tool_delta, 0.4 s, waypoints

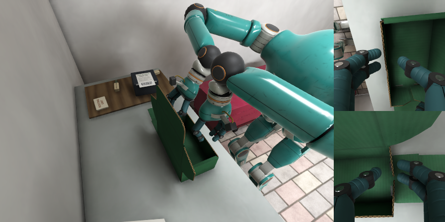R 15 432 433, -51 82 -25, -39 3 92, 24, tips 0 -21 146, 12 20 147, -12 20 146. L 130 422 317, -2 100 -5, -97 -3 -26, 25, tips 0 22 146, 12 -20 147, -12 -21 147. Base. Camera 530, 0 70 72, 100 0 0

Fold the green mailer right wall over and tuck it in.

R497526482521473504501t500500500i500500500m500500500 L494495543505496485491t500495500i500505500m500505500 B500500500
